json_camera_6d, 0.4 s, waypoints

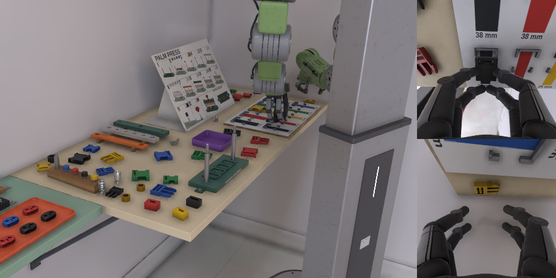R 454 -227 2201, 25 34 91, -93 -16 32, 61, tips 18 -39 147, 18 38 147, -18 38 147, -18 -38 146. L 260 -76 1860, 10 95 30, 46 -32 83, 16, tips 19 15 146, 18 -17 145, -18 -8 142, -18 7 142. Base. Camera 657, 4 -93 -37
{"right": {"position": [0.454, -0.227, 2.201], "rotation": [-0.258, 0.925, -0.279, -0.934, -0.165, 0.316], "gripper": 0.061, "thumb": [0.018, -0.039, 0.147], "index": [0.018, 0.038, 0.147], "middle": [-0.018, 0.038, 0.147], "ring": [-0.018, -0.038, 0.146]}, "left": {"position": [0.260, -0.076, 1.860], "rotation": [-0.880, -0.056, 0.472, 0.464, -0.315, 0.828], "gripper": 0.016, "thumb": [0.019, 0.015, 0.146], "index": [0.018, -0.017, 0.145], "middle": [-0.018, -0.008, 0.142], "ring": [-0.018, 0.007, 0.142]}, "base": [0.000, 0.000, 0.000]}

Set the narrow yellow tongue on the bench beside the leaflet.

{"right": {"position": [0.453, -0.211, 2.207], "rotation": [-0.255, 0.925, -0.281, -0.936, -0.163, 0.312], "gripper": 0.061, "thumb": [0.018, -0.039, 0.147], "index": [0.018, 0.039, 0.147], "middle": [-0.018, 0.038, 0.146], "ring": [-0.018, -0.038, 0.146]}, "left": {"position": [0.259, -0.067, 1.864], "rotation": [-0.880, -0.056, 0.471, 0.463, -0.315, 0.828], "gripper": 0.002, "thumb": [0.019, 0.007, 0.143], "index": [0.018, -0.006, 0.142], "middle": [-0.018, -0.007, 0.142], "ring": [-0.018, 0.005, 0.142]}, "base": [0.000, 0.000, 0.000]}
